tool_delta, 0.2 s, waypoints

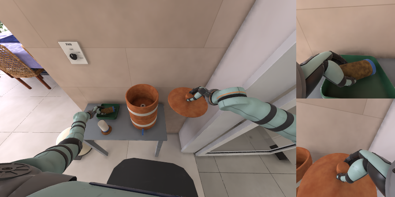R 214 386 345, -51 82 25, 43 0 90, 28, tips 13 19 105, 17 60 105, 4 57 105. L -380 711 476, 62 74 28, 41 0 -91, 42, tips 14 -11 104, 17 -65 105, 3 -66 106. Base. Head 7 47. Camera 758, 0 76 66, 100 0 0

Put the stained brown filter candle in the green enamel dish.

R501499497500501499485t503523493i500487497m501490496 L491500504500498500506t500503500i500497500m500496500 B500500500 E498500
